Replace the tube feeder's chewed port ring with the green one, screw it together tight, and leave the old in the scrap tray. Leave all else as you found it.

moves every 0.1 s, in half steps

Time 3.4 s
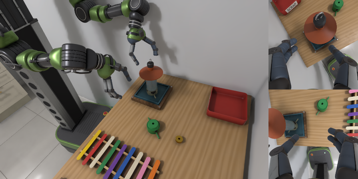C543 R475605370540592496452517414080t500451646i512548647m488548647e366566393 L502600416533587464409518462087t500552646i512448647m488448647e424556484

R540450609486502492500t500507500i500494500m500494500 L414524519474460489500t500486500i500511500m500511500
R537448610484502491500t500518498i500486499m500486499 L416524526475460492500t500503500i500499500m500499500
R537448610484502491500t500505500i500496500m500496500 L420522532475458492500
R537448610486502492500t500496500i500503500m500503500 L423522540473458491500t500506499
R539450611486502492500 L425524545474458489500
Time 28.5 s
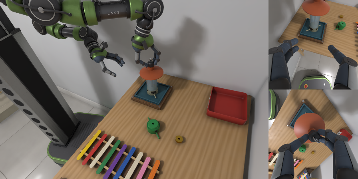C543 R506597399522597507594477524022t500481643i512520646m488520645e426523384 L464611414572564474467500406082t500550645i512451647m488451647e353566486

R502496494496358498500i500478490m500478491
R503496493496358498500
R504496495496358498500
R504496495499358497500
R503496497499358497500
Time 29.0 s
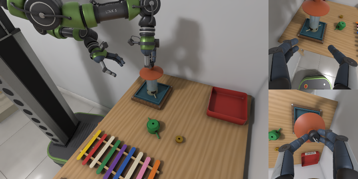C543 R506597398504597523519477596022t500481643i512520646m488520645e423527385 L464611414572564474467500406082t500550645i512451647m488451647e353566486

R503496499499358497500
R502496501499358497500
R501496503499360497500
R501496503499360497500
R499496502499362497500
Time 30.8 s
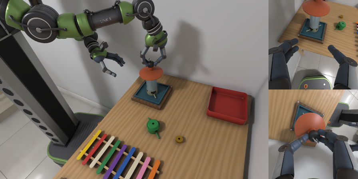C543 R507597399478598501403478503022t500480644i512519646m488519645e417536383 L464611414572564474467500406082t500550645i512451647m488451647e353566486

hold
R496496498500512500500t500513495i500488495m500489496
R496496498500526500500t500501500i500499500m500499500
R497496497500550500500t500499500i500502500m500501500
R497496497500576500500t500498500i500503500m500503500
R495496496500606500500t500497500i500504500m500503500
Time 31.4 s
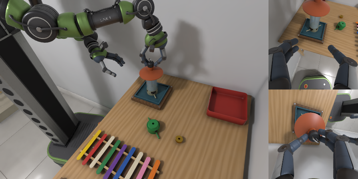C543 R507597399479598506406478527027t500478644i512521646m488522646e417535383 L464611414572564474467500406082t500550645i512451647m488451647e353566487

R493498495500628500500t500494500i500506500m500506500
R493498495500642500500t500494501i500506501m500506500
R493500495500648500500t500495501
R493498497500650500500t500497501
R493498497500652500500i500502500
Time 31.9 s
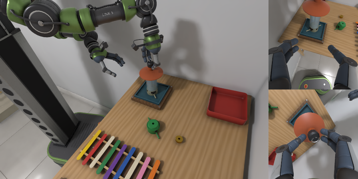C543 R506597398491597521461477589039t500472645i512528647m488528646e420531385 L464611414572564474467500406082t500550645i512451647m488451647e353566486

R492498499500652500500
R494498500500652500500t500499500
R492498499500650500500
R493496501499650502500
R493496501499650502500
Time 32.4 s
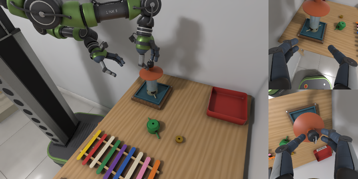C543 R506597399516597518562476575042t500470645i512529646m488529646e424525385 L464611415572564474467500406082t500550645i512451647m488451647e353566486

R495496502501650503500
R493498501502650501500
R495498502502650501500
R495498502502650501500
R498498504502652501500
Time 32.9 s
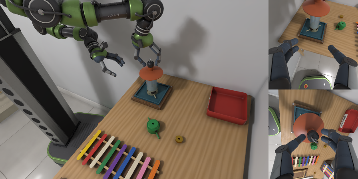C543 R506597399522597493592476469042t500470645i512529646m488529646e425524383 L464611414572564474467500406082t500550645i512451647m488451647e353566487

R498498504502652501500
R499498502502652501500
R500498500502650501500
R500498500502650501500
R502498501503650499500
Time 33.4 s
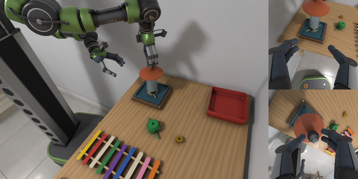C543 R506597399506597478525477406042t500470645i512529646m488529646e422530381 L464611415572564474467500406082t500550645i512451647m488451647e353566487

R503498499503650499500
R503498499501650498500
R501498498501646498500
R501498498501626498500
R500498500503596499500
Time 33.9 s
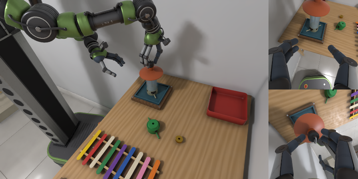C543 R507597399482597486423477440042t500470645i512529646m488529646e418535381 L464611414572564474467500406082t500550645i512451647m488451647e353566486

R500498500501558498500
R498498499501528498500
hold
R496498498500502500500
hold
hold
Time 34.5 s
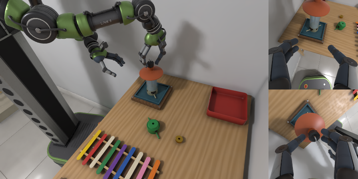C543 R507597399480598491410478462042t500470645i512529646m488529646e417536382 L464611414572564474467500406082t500550645i512451647m488451647e353566486

Rt500508500i500492500m500493500
Rt500511500i500488500m500489500
Rt500511500m500489500
Rt500507498i500495499m500495499
Rt500515494i500489496m500488496
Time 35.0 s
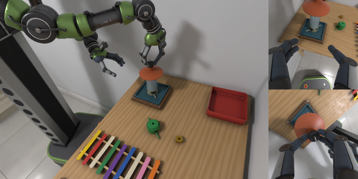C543 R507597399480598491410478462025t500479645i512520647m488522647e417536382 L464611414572564474467500406082t500550645i512451647m488451647e353566486

Rt500525487i500481492m500480492
R497498501500486500500t500522489i500483493m500481493
R496496500500460500500t500518493i500486495m500483495
R495496502500426500500t500518493i500485495m500482494
R493496501500394500500
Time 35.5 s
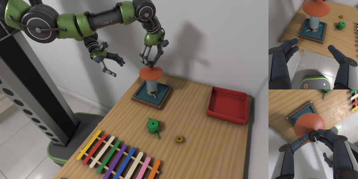C543 R507597399482597486423478440022t500481644i512518646m488521646e417535382 L464611415572564474467500406082t500550645i512451647m488451647e353566487

R492496503500374500500
R493496501500362500500
R493498501500360500500
R492498499500358500500
R492496499500358500500t500521491i500484494m500481493
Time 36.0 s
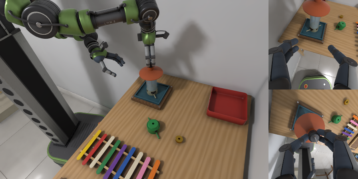C543 R506597400503597477508477403022t500481644i512518646m488521646e421532381 L464611415572564474467500406082t500550645i512451647m488451647e353566487

R491496496500358500500t500523489i500482493m500479492
R493496495500360500500t500526488i500480492m500477491
R494498493500360500500
R494498493499360502500
R495498491497360501500t500525488
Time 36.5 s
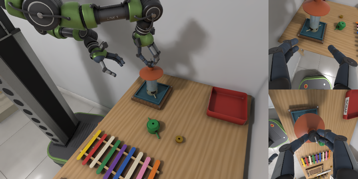C543 R506597399521597491587477456021t500481644i512518646m488520646e425526382 L464611415572564474467500406082t500550645i512451647m488451647e353566486

R495498491497358501500
R497498492498358499500
R497498492498358499500
R501498492496360498500
R501496492496360498500
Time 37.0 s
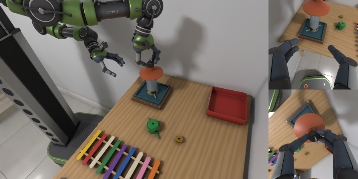C543 R506597399519597513583477551021t500481644i512518646m488520646e426523384 L464611414572564474467500406082t500550645i512451647m488451647e353566486

R503496493496358498500
R502498494498358499500
R503498497498358499500t500522490i500483493m500479492
R503498497499358497500t500525489i500481492m500477491
R503498499499358497500t500522490i500483493m500479492
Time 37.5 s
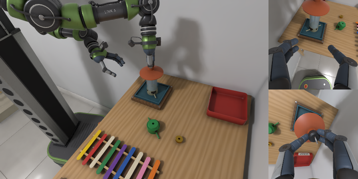C543 R506597398502597523509477597021t500481644i512518646m488520646e423528385 L464611414572564474467500406082t500550645i512451647m488451647e353566486

R503498499499358497500t500520492i500485494m500481493
R504496502499360497500t500517494i500487495m500483494
R504496502499360497500t500520492i500485494m500481493
R501498503498360499500t500517494i500487495m500483494
R501498503498368499500
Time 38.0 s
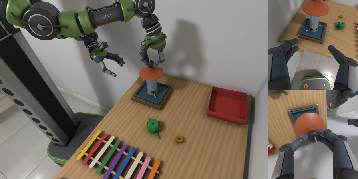C543 R507597399482597513421477558022t500481644i512518646m488520646e418534384 L464611414572564474467500406082t500550645i512451647m488451647e353566486

R498498504501380498500m500484494
R499498502501410498500
R497498501501448498500
hold
R498496499500494500500t500517494
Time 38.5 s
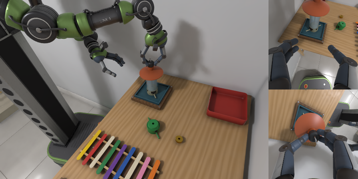C543 R507597399478598501402478504022t500481644i512518646m488520646e417536383 L464611414572564474467500406082t500550645i512451647m488451647e353566486

Ri500488496
hold
R498498499500502500500t500512496i500491497m500488496
R496498498500512500500t500504499i500497499m500496499
R496498498500526500500t500499500i500501500m500501500
R497498497502550501500t500498500i500502500m500502500
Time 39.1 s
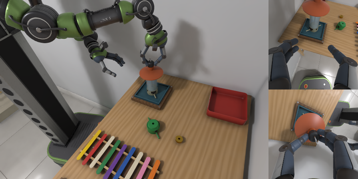C543 R507597399478598502403478509024t500479645i512519646m488522646e417536383 L464611414572564474467500406082t500550645i512451647m488451647e353566486

R495498496502576501500t500497500i500503500m500503500
R495498496502606501500t500496500i500504500m500504500
R493498495500628500500t500492500i500509500m500506500
R493498495500644500500m500505500
R493498495500650500500m500503500
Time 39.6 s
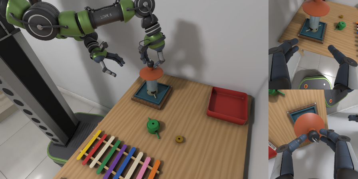C543 R507597398483597516427477565036t500473645i512525646m488527647e418534384 L464611414572564474467500406082t500550645i512451647m488451647e353566486

R493498495500650500500i500502500
R494498498499650502500t500499501
R492498499499650502500
R494496500499650502500
R492498499499650502500
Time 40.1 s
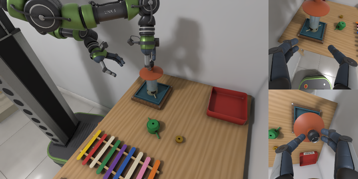C543 R506597399509597522534476591042t500470646i512529646m488529647e423527385 L464611414572564474467500406082t500550645i512451647m488451647e353566486

R493496501499650502500
R493498501499650502500
R493498501500650500500
R493498501500652500500
R495498502502652501500
